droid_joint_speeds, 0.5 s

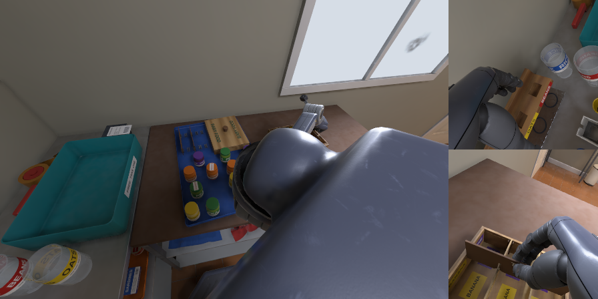R joints 84 54 12 43 -24 -53 50, 76 -886 96, 23 -28 -93, -66 -75 6, 0, tips 14 41 124, 23 54 126, 6 54 125, -10 42 56, -22 42 51. L joints 78 83 -52 112 74 -98 32, 429 355 347, 0 0 -100, -99 -15 0, 96, tips 15 12 123, 21 -106 124, 4 -106 125, -13 -107 122, -28 -104 102. Torso joints 621. Base. Head -56 47. Camera 76 -67 662, 38 -56 -73, -83 -56 0

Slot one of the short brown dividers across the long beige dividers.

[0.00, -0.04, 0.01, 0.00, 0.01, 0.06, 0.03, 1.00, 0.000, 0.000, 0.000, 0.000, 0.000, 0.000, 0.000, 0.000, 0.000, 0.000, 0.000, 0.000, 0.000, 0.000, 0.000, 0.00, 0.00, 0.00, 0.00, 0.00, 0.00, 0.00, 0.00, 0.000, 0.000, 0.000, 0.000, 0.000, 0.000, 0.000, 0.000, 0.000, 0.000, 0.000, 0.000, 0.000, 0.000, 0.000, 0.000, 0.000, 0.000, 0.000, 0.00, 0.00]
